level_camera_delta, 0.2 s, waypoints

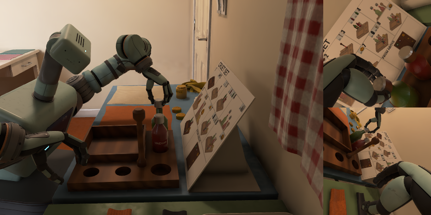R -187 311 461, 40 91 8, 63 -34 70, 40, tips 13 13 104, 18 66 105, 4 65 105. L -17 321 861, 0 100 0, -95 0 32, 24, tips 13 -20 104, 18 -56 106, 3 -56 105. Base. Camera 482, -1 37 93, 100 2 0

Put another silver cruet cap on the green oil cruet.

R500500500500500500499t500500500i500500500m500500500 L500500502500500500486t502484495i499512497m500505498 B500500500
